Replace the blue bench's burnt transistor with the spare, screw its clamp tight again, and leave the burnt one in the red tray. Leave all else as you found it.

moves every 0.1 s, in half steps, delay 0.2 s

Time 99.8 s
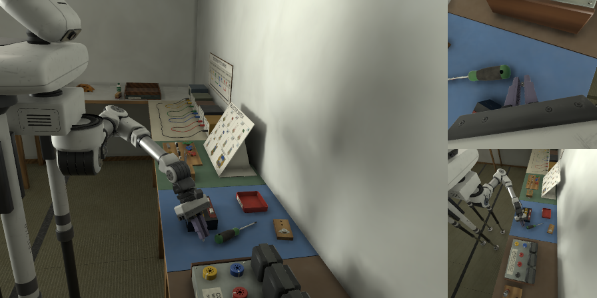C521 R493667484544582463435500424010e399594557

R500512500
R500500500
hold
hold
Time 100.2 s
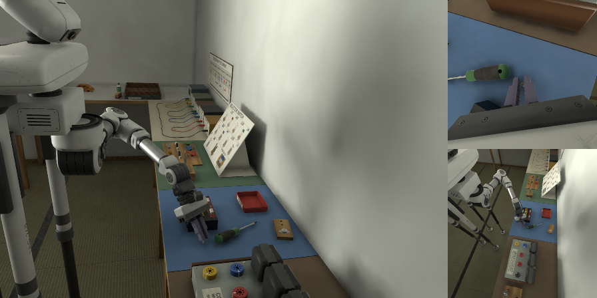C521 R493669483545581463435501424010e399595557

hold
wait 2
R500500502500500500516
hold
hold
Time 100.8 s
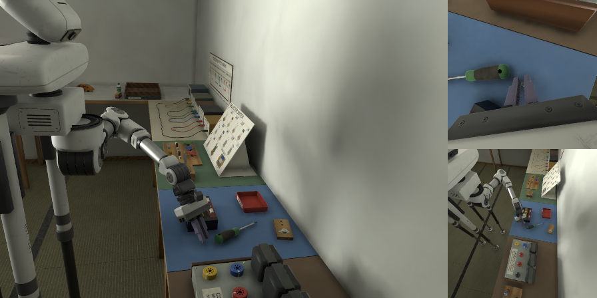C521 R493669483544582463435500424010e399595558

hold
hold
hold
R500496500
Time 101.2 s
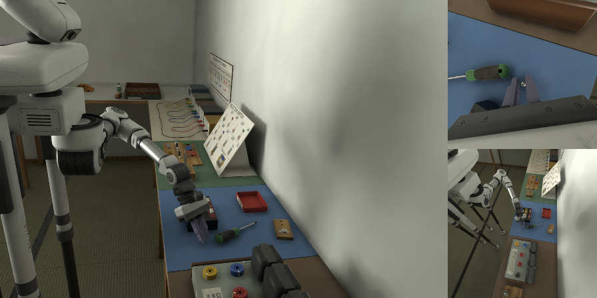C521 R493669484544582463435500424026e399594558

R498482500
R498464502500500502500
R498442508500496502500
R493430522502490506500
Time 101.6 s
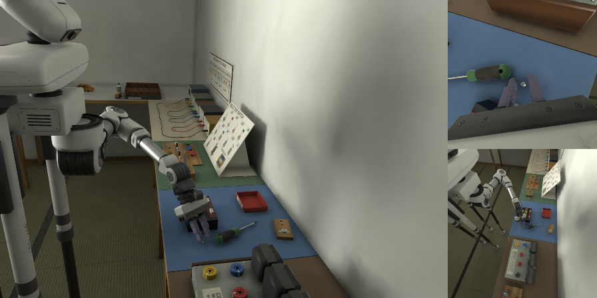C521 R492666484544582463435500424026e398591557

R484440554502478512500
R478460583503466518500
R471476603503454520500
R469484611505450520500
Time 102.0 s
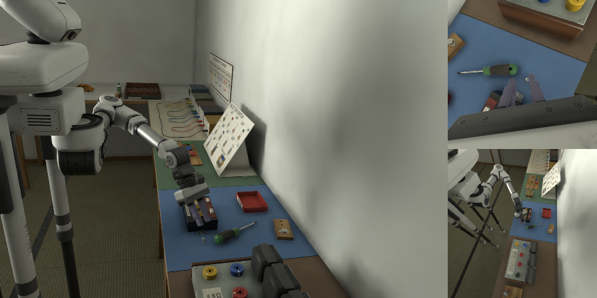C521 R490653492543585469445497417026e390579556

R467488615505448518500
R467488615508446516500
R469488613508448512500
R471490601508452510500
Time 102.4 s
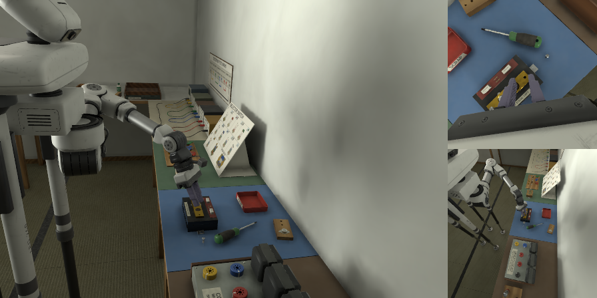C521 R483650515538591487479495402026e379569551

R478498575506464506500e474498491
R487502546504478502500e480522499
R493504522502490502500e488524504
hold
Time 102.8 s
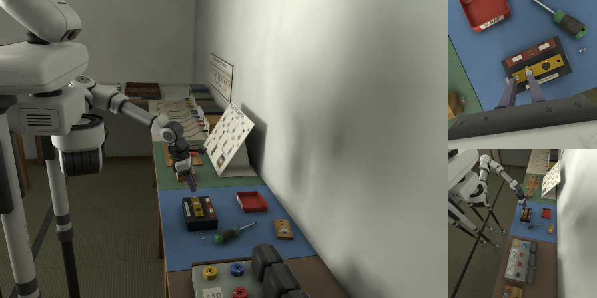C521 R477648534534594503510499401026e373568548

R502500500502500500500
hold
hold
R504514498
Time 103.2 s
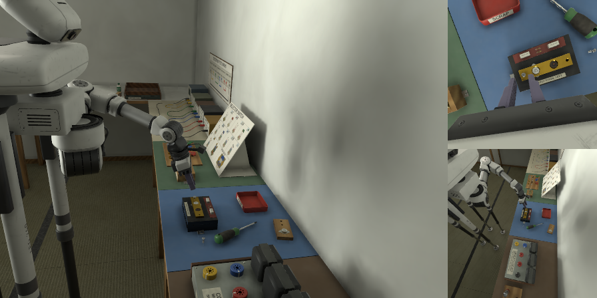C521 R477648536534594505513500401026e372569549

R508530498
R514542500498500498500
R516544500
R512536500500500500500
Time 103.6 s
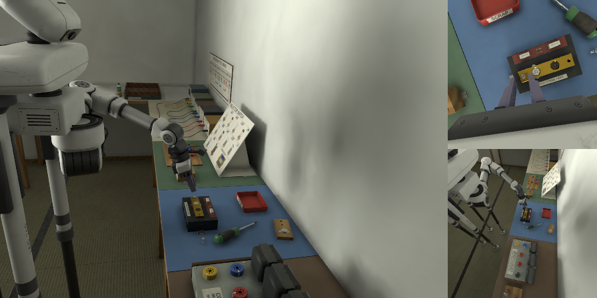C521 R478654535534594504513500401026e375572550

R506524502
R504510500
hold
R500500500
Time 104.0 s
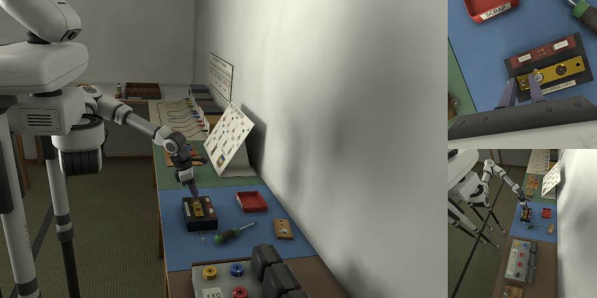C521 R480659536534594504513500401026e378576552

hold
R500500500500500500474
hold
hold
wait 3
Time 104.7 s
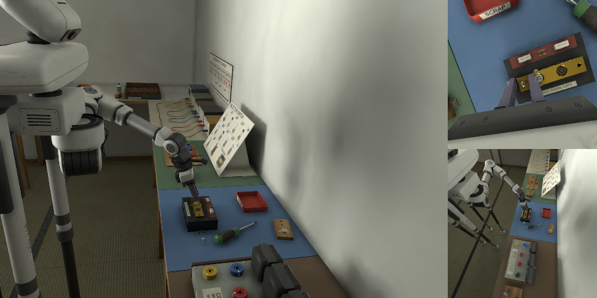C521 R480659536534594505513500401020e378576552

R500500500500498500500
R500498502500488500500
R500496502500476500500
R498490502500472500500
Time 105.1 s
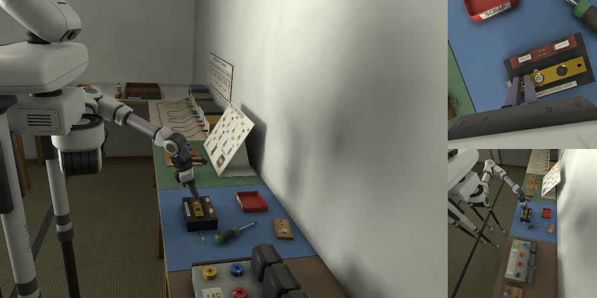C521 R480659536534594505515500401010e378575552

R500484504500474500500
R500472508500484500500
R504462514
R509470540
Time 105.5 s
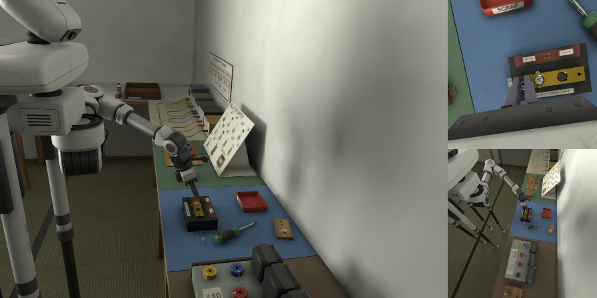C521 R480657536532594511533500405010e379573552

R514486570
R518504587
R520520587
R516548562
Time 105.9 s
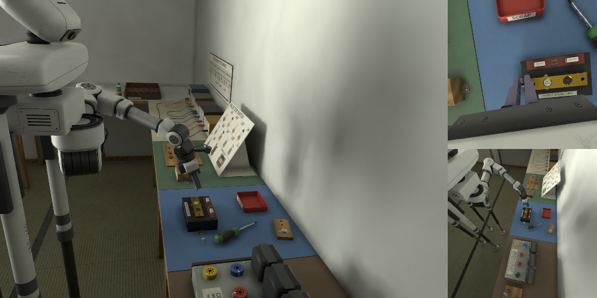C521 R482651547532594512533500406010e378573552

R509570534
R504566512
R500546504
R498524500
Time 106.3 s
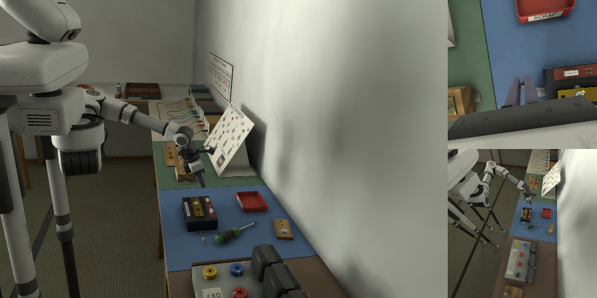C521 R485662558532594511533500406010e381581554

hold
hold
hold
hold
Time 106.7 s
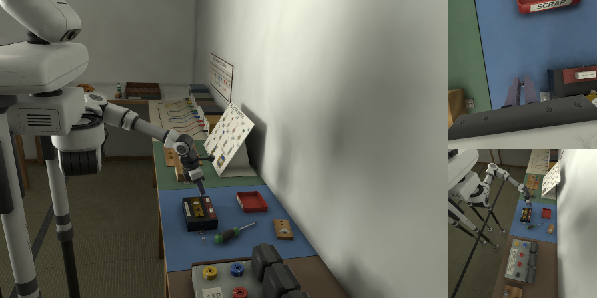C521 R485667559533594512533500406010e381583554

R500504500
R500510500
R502512500
R502512500
R500512500
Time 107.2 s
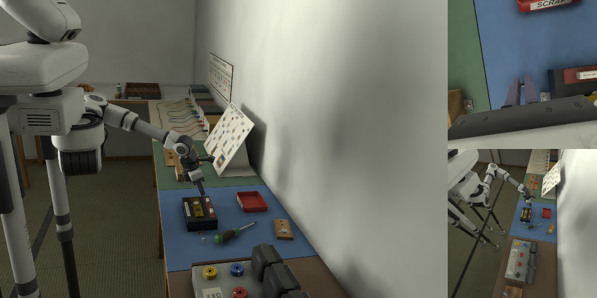C521 R485668559532594512533500406010e382584554

R500500500
hold
hold
hold
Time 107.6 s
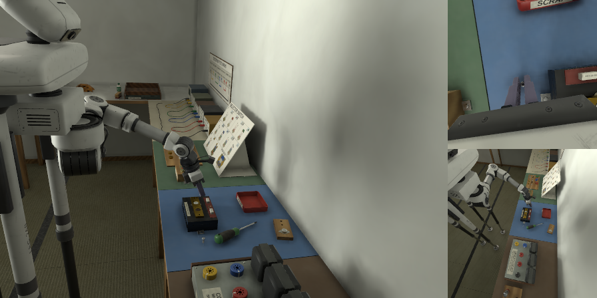C521 R485669559533594512533500406010e382584555

hold
hold
R500500500500500500534
hold
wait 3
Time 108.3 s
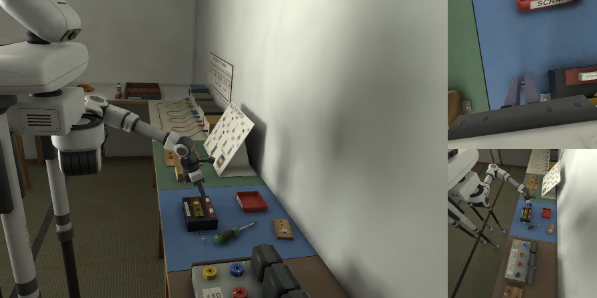C521 R485669559532594512533500406025e382584555

hold
hold
R498490500
R498474500
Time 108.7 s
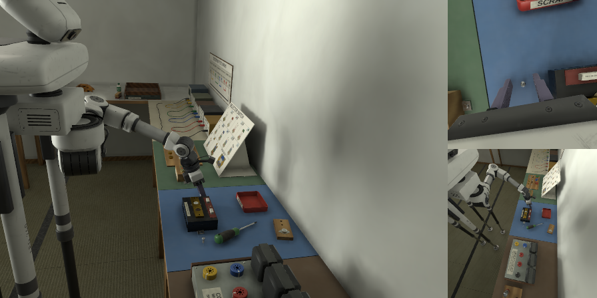C521 R485669559533594512533500406044e382584555

R500454498500504500500
R500438494498510502500
R497438482496528506500
R493448466492554508500
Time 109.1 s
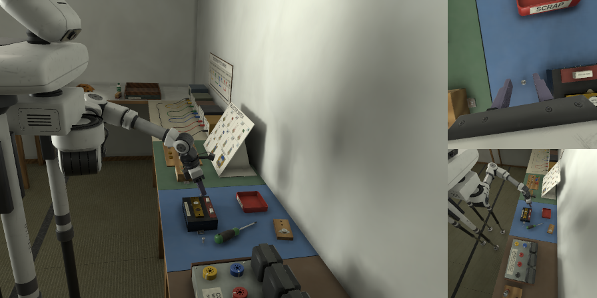C521 R485662558533594511531500405044e380579553

R491466454490574506500
R491480448488584502500e498540506
R492490446484586496500
R492494446482586489500
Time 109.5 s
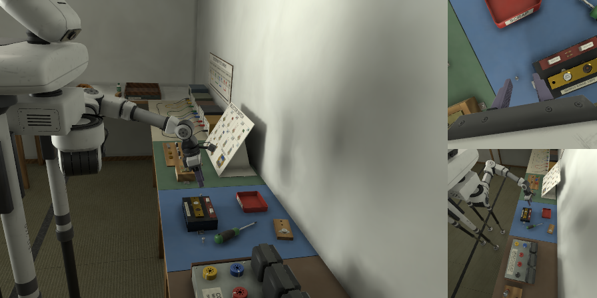C521 R483652550529595492490494401044e379580553

R492496446482586483500
R492496446481584477500
R491496448481580471500
R491498450479574467500
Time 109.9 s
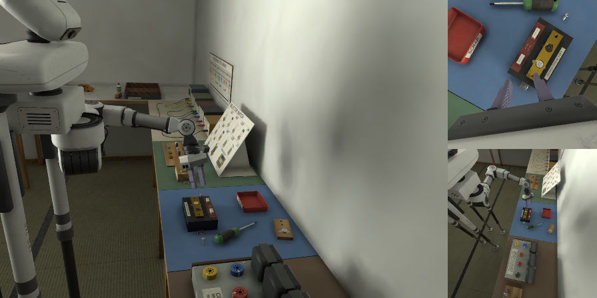C521 R482651539523590462433487427044e380593554

R493500460483560472500
R495502472489540480500
R498502484492522488500
hold
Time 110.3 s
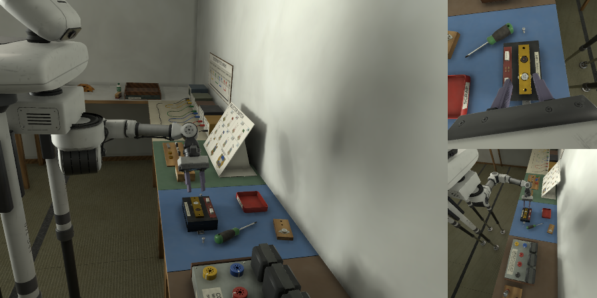C521 R480650529517579441405497469044e382606554

hold
R500502498
R502514488
R505526478502502500500
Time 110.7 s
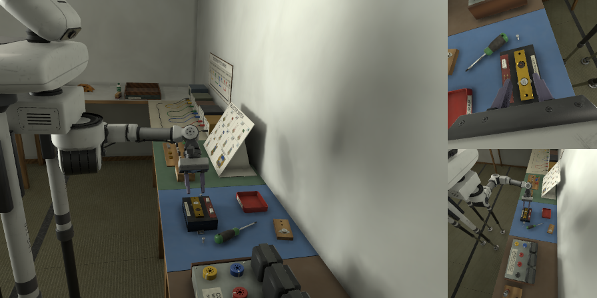C521 R480650528516576438403500475044e382607554

R509536468
R509540466
R507532472
R505522482
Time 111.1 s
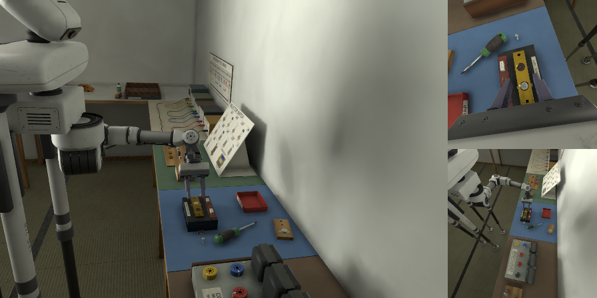C521 R482656522515577438403500476044e384610553

R502510492
hold
hold
R500498500498502498460
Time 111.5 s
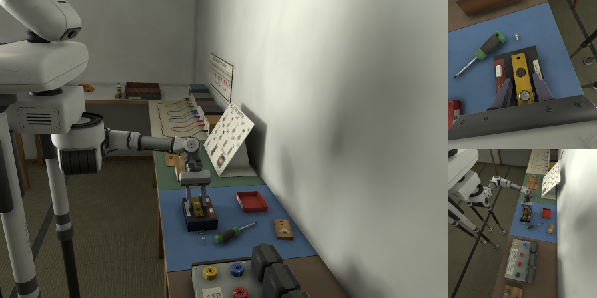C521 R482660519515577438403500476044e384612553

R500498500498502498460
R500498500500502500460
R500500500500500500500
R500500500500500500460
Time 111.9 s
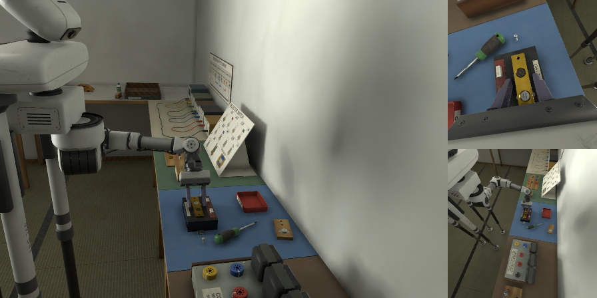C521 R482660519515577437403501477042e384612553

R500500500500500500470
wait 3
R500498500
R500490500
R502476500
